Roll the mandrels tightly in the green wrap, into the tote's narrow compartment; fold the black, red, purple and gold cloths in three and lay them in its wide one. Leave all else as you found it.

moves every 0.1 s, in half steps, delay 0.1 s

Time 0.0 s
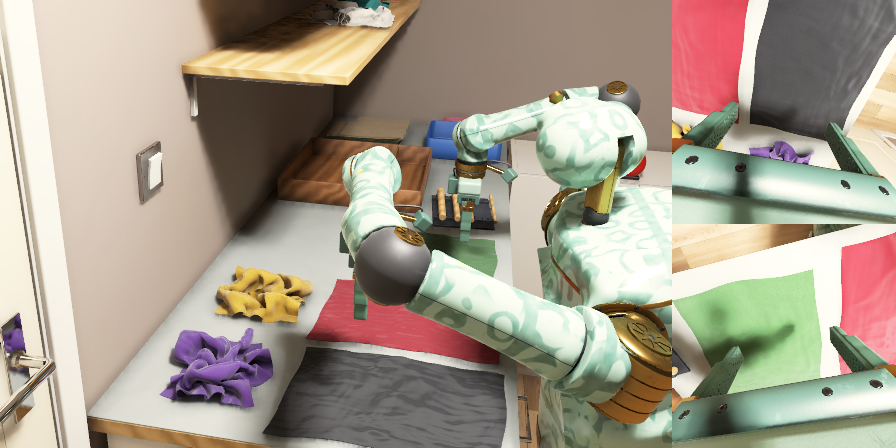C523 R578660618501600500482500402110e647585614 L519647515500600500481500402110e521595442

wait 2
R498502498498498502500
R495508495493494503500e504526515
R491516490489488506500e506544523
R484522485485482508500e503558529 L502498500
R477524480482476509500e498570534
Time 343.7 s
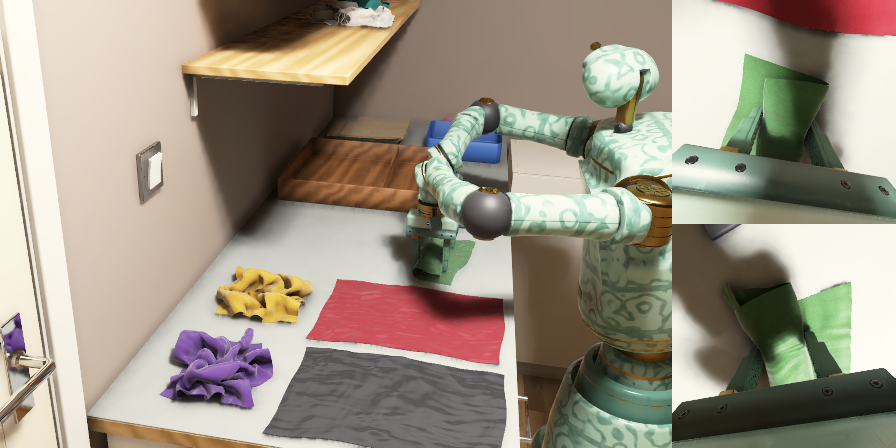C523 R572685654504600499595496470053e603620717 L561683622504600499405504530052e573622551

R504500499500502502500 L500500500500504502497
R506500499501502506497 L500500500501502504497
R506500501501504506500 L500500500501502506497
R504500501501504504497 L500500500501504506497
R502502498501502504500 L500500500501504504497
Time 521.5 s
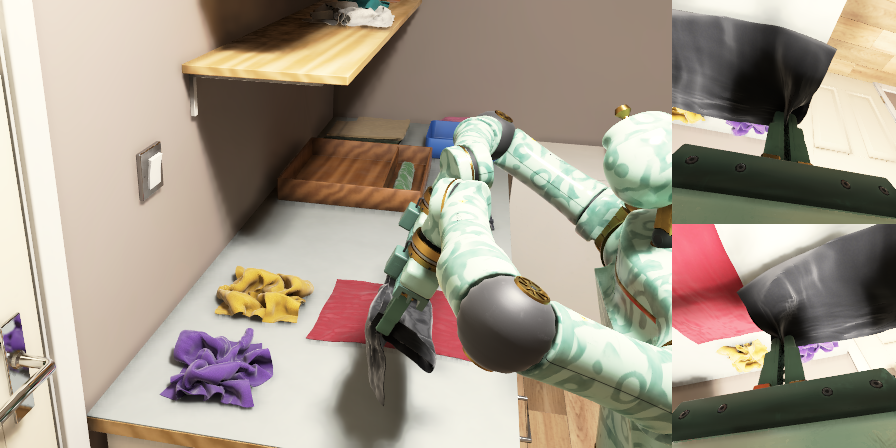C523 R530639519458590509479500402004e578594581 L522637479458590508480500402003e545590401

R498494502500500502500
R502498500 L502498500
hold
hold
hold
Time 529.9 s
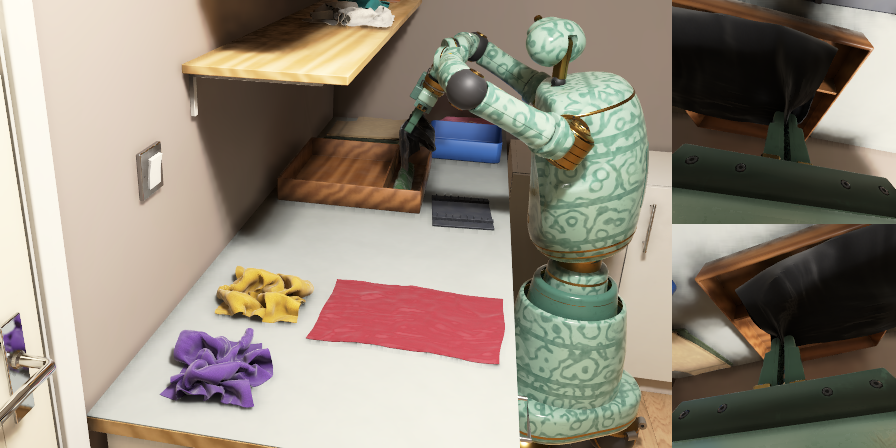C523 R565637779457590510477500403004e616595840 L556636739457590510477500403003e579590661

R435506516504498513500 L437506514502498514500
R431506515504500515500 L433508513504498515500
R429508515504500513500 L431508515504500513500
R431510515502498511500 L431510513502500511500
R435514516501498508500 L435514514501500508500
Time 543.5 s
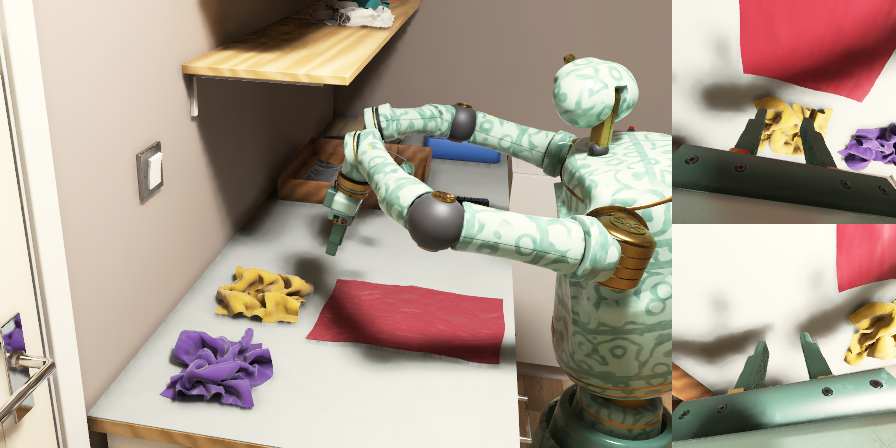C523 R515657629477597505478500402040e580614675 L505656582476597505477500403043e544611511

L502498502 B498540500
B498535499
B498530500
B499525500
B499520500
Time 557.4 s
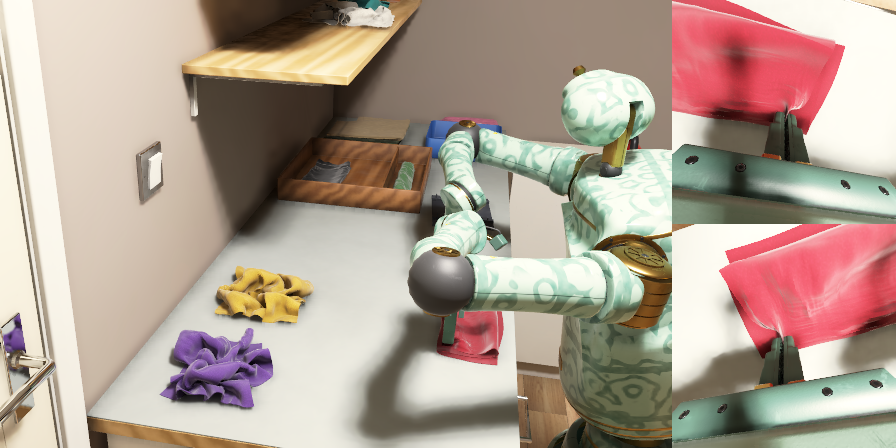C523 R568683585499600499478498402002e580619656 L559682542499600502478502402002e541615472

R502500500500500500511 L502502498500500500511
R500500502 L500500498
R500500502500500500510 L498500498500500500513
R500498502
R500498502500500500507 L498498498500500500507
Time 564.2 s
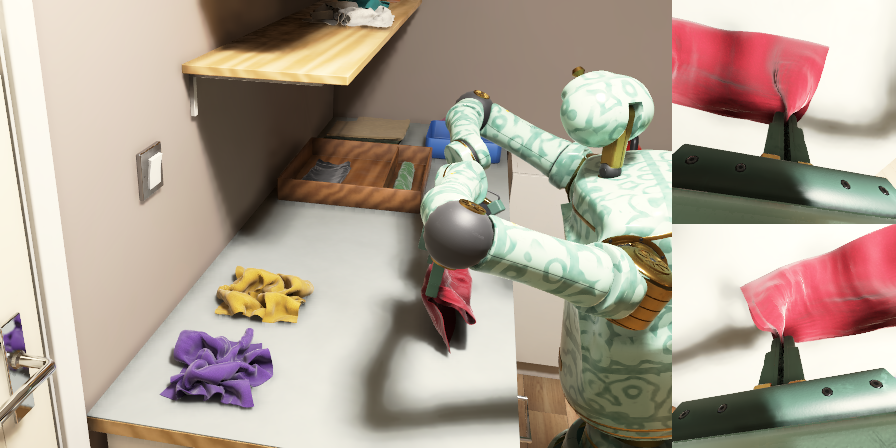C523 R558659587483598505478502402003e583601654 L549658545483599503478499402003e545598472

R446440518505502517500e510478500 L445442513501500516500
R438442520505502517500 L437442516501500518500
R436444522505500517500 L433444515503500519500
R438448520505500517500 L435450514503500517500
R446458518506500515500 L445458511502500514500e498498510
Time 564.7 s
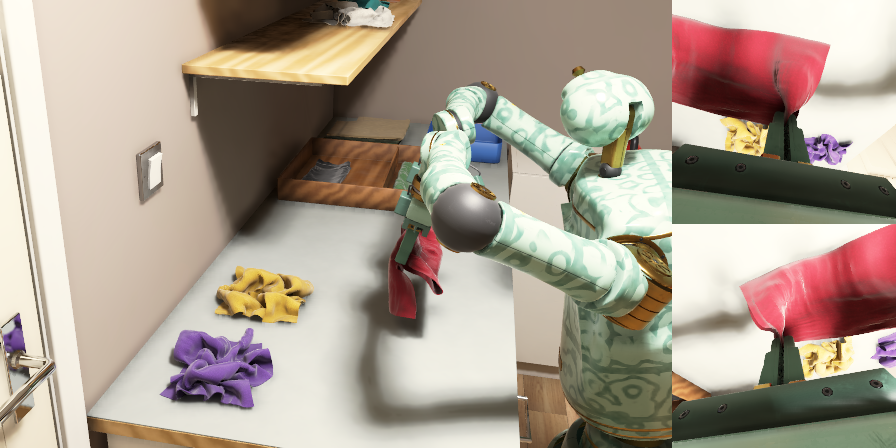C523 R543644591470595508477501403003e585596653 L534643550470595506478499402003e548592473

R459468516504500511500 L458468509500500512500
R478482511 L475482504
R493492505
hold
hold
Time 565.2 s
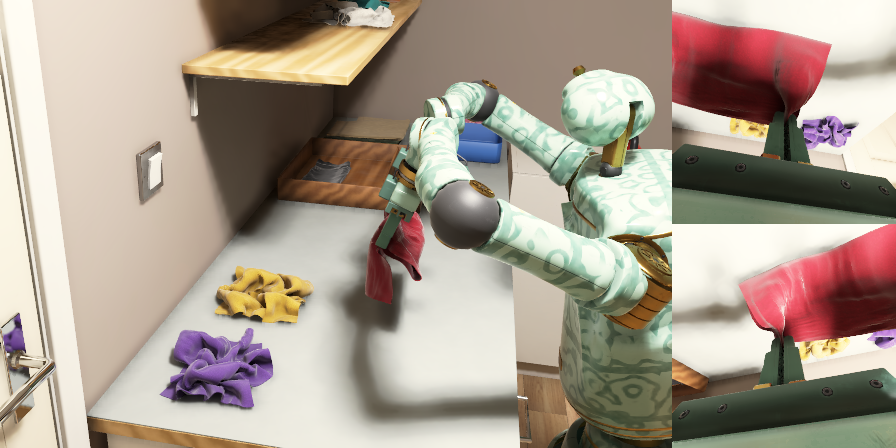C523 R536639593464593510477501403003e585594653 L527638552464593507478499402003e547592475

hold
hold
hold
hold
hold
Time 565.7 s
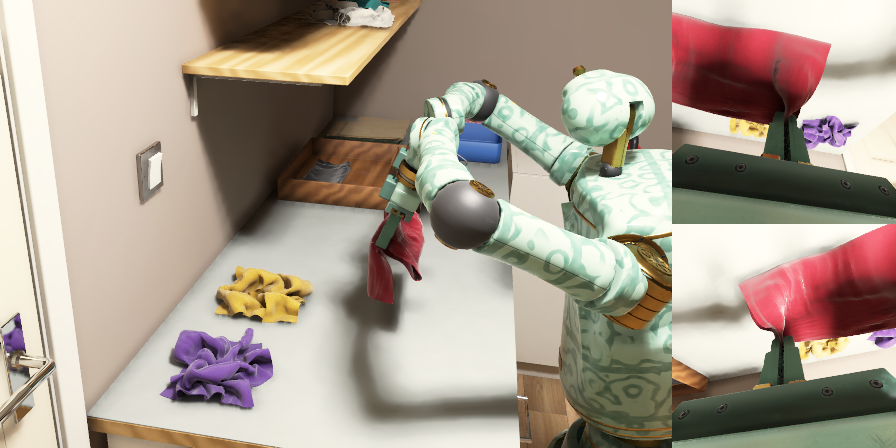C523 R536639593464593510477501403003e585594653 L527638552464593507478499402003e547592475

hold
hold
hold
hold
hold
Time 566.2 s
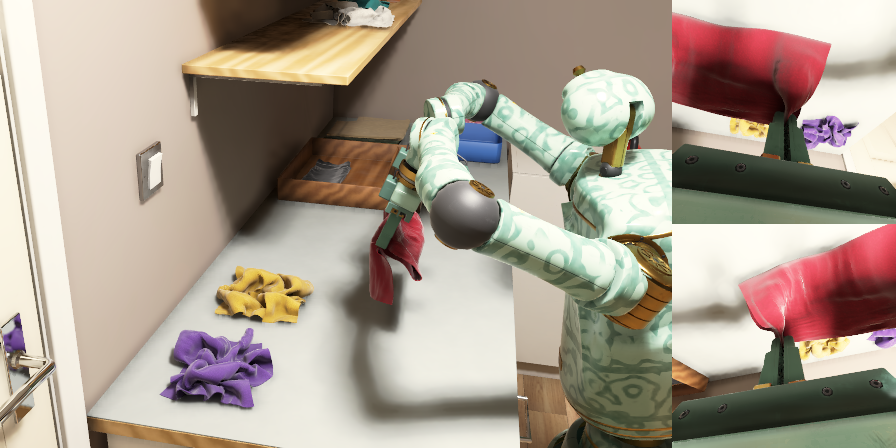C523 R536639593464593510477501403003e585594653 L527638552464593507478499402003e547592475

hold
R500496502501500504500 L502498500501500504500
R500496500501500508500 L502496502503500509500
R502496498 L502496500503500507500
hold
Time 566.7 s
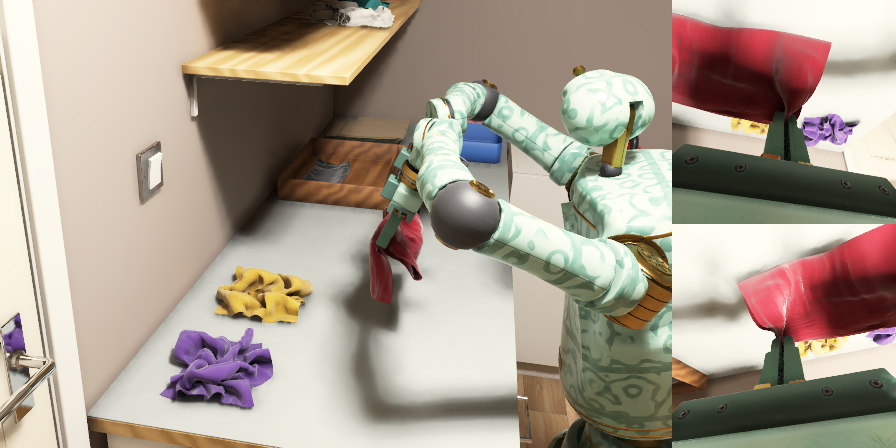C523 R536639593461591510478501403003e586594653 L527637552461592508478499402003e547592475

R500498500
L500498500
R502498500500500502500
R502498500 B500499500
B500495500
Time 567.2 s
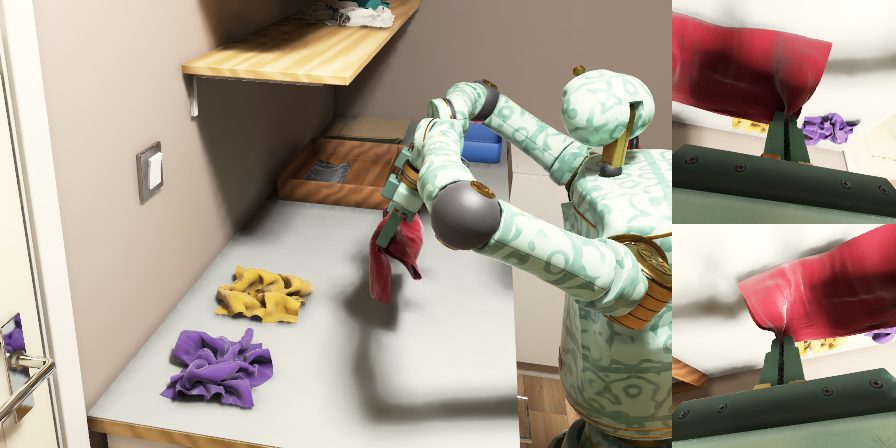C523 R536639593460591510478500403003e586594653 L527637552460591509478500402003e548592475

B500490500
B500484500
B500479501
B500474501
B500469501
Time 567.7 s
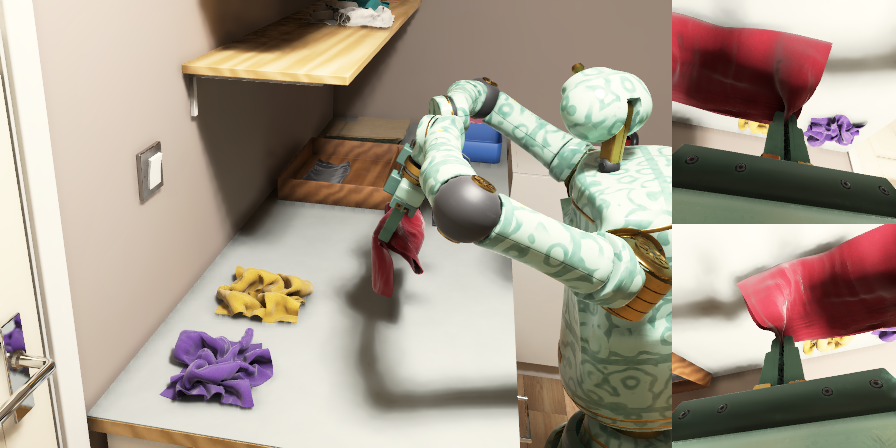C523 R537639600460591510478500403003e587594659 L528637560460591509478500402003e549592481

B500464501
B500459501
B500455501
B500451501
B500447501
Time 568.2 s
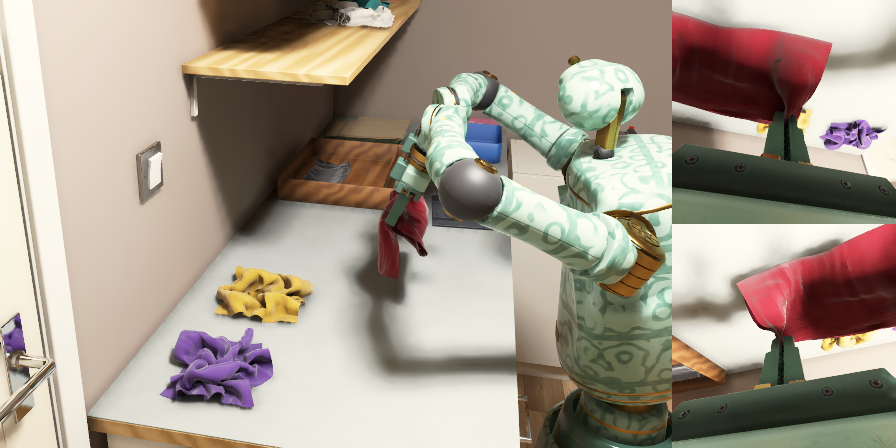C523 R542639620460591509478500402003e591594679 L533637580460591509479500402003e554592500

B500444502
B500441502
B500438502
B500435502
B500434502
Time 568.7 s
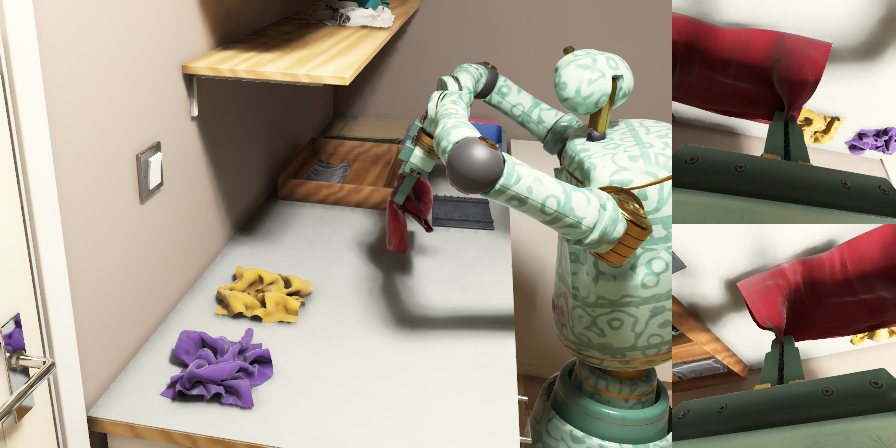C523 R548639650460591509479500402003e597594708 L539637610460591508479500402003e560592529

B500432501
B500431502
B500429502
B500430502
B500430502
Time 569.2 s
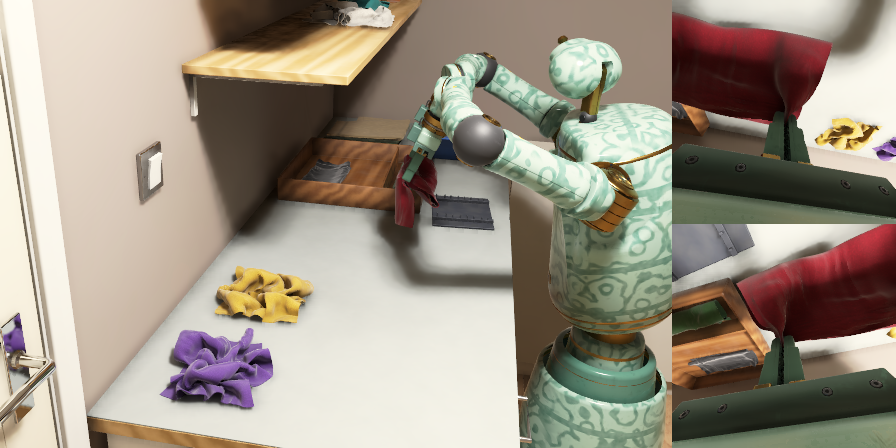C523 R555639686460591509479500402003e603594744 L547637645460591508480500402003e568592564

B501431502
B501432502
B500433501
B500435501
B500437502
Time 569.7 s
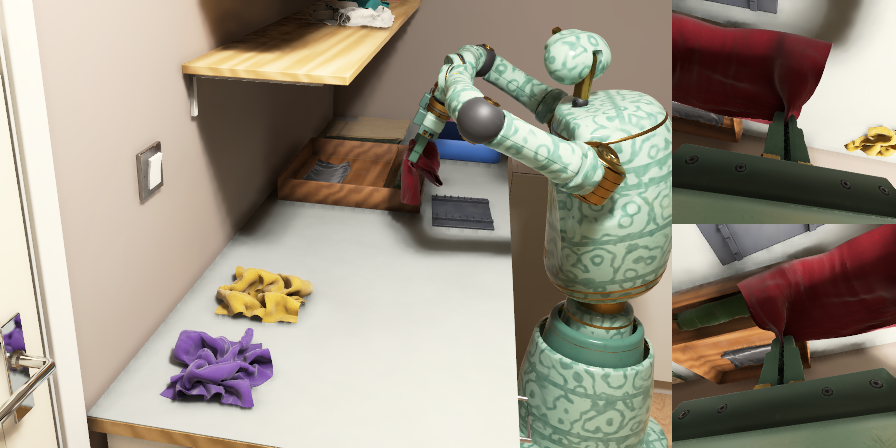C523 R562639721460591508480500402003e610594779 L554637680460591508480500402003e576592600

B500440502
B500443502
B500447501
B500450501
B500454501
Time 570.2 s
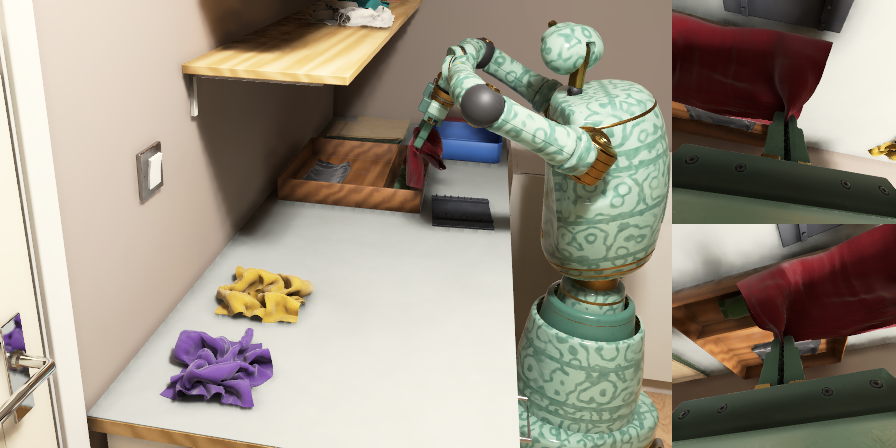C523 R567639750460591508481500402003e615594810 L560637710460591508481500402003e582592630

B500458501
B500463501
B500468501
B500472501
B500478501
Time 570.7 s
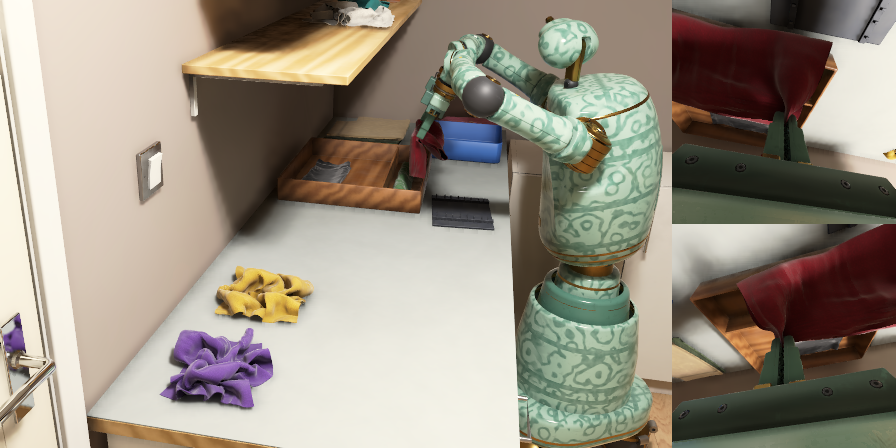C523 R571639770459591508481500402003e619594831 L563637729460591507481500402003e587592651

B500483501
B500488500
B500494500
hold
hold
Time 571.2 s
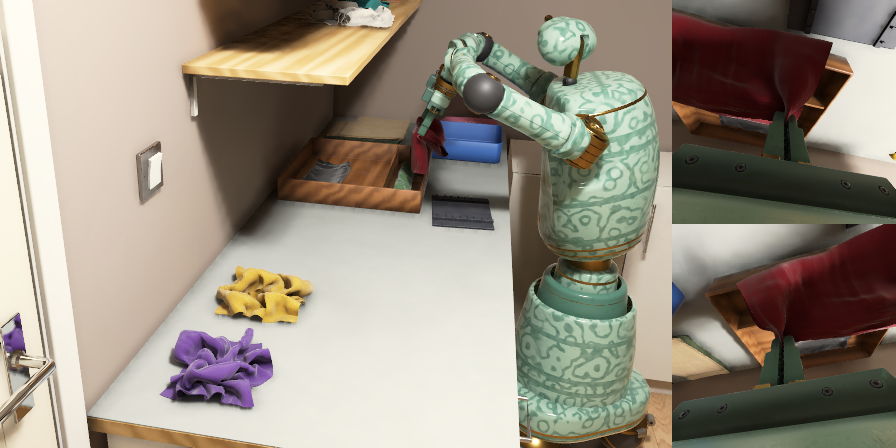C523 R572639777459591508481500402003e620594839 L565637736460591507482500402003e588592659

hold
hold
hold
hold
hold
hold
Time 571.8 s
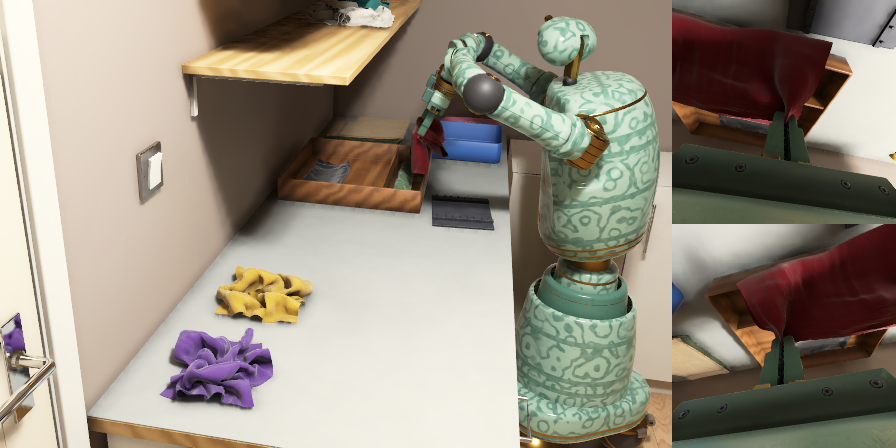C523 R572639776459591508481500402003e620594839 L565637736460591507482500402003e588592659

hold
hold
hold
hold
R488504502 L487506504500500502500
R473512506502502502500 L470512507502502502500
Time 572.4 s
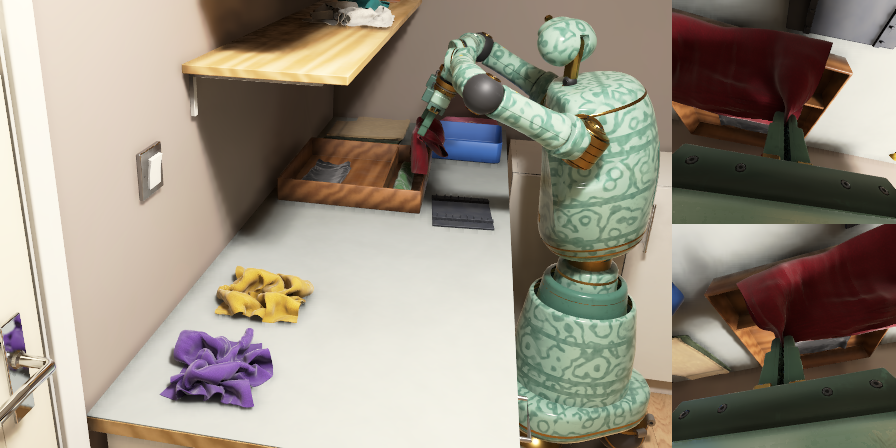C523 R572639776459591508481500402003e620594839 L565637736460591507482500402003e588592659

R460520510 L456520511504502503500
R452524510501502504500 L449524512503502505500
R449526512501502504500 L447528512501502504500
R451530512 L449530512501502504500
R454536511 L451536512
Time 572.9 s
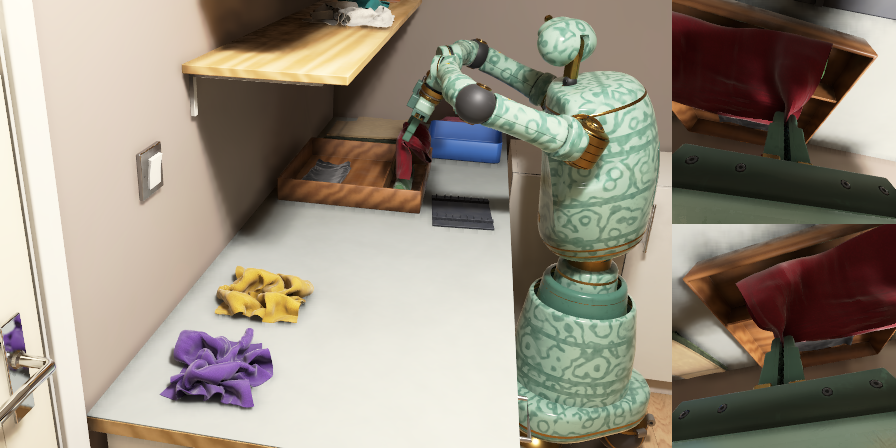C523 R563643778458590510480501402003e616600837 L555642738458590509480501402003e585599661

R454540511 L454540511
R456542511 L454542509
R458544511 L456542509
R460540510 L458540509
R460536510500500500500 L460536510500500500500
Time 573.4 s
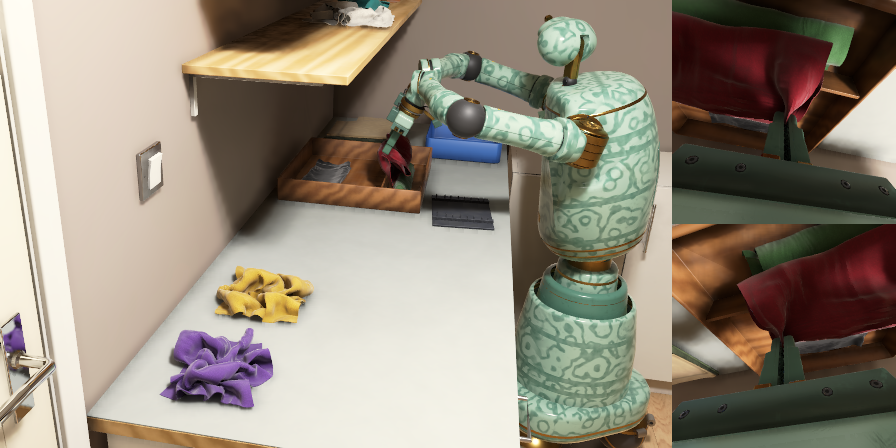C523 R549655782458590510479501402003e612610836 L540654741458590510480501402003e581609665

R462532510500500498500 L462532508
R464530508 L464530508498500498500
R466530509500500498500 L464530508
R466530509499500496500 L466530509498500498500
R468530509 L466528507500500498500
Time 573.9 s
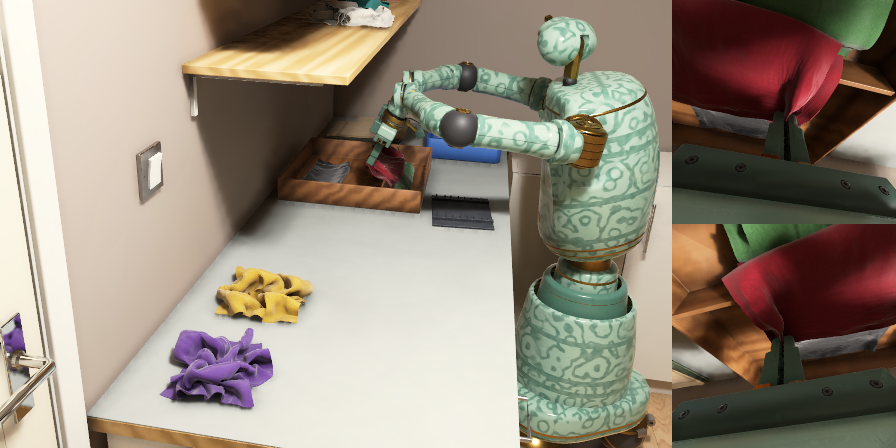C523 R538664784459591510479501402003e609618832 L530663744460591509480501402003e579616671

R468528507500500498500 L467530505500500498500
R470530507500500498500 L469530505500500498500
R473530506498500498500 L471530505498500498500
R477528506498500498500 L475528506498500498500
R481526505500500498500 L481526505
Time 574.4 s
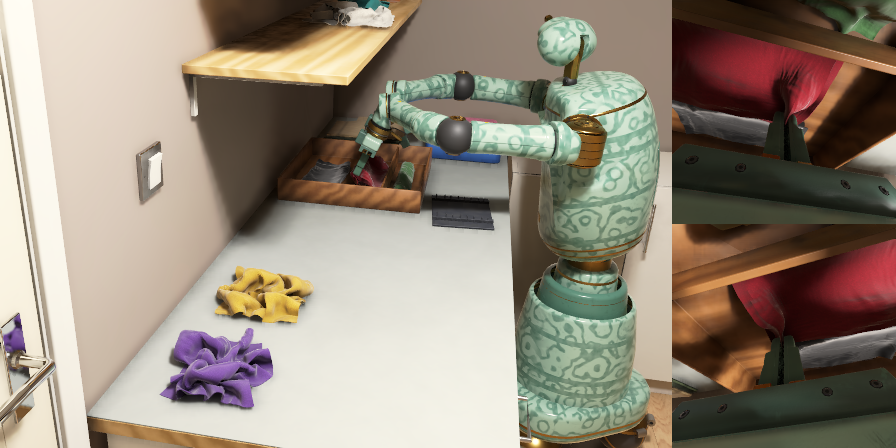C523 R530673786463592509480501402003e606624827 L521672746463592509480501402003e578622678

R487526504500500498500 L488524502500500498500
R494526501500500498500 L494524501
R498522502 L496522501498500498500
R500516502500500498500 L498518500
R500510502
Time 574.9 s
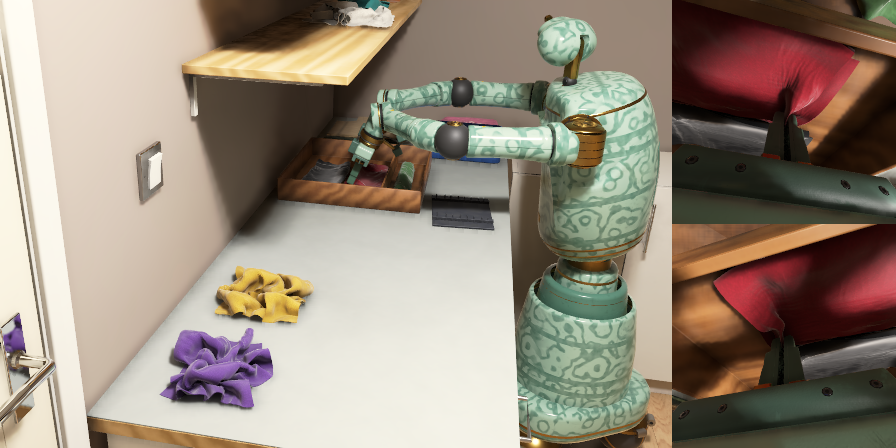C523 R526680787464593508480501402003e605628823 L518679747465593509480501402003e578627682

L500502498
hold
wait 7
R502500500 L502500498
R502502500
L502502500
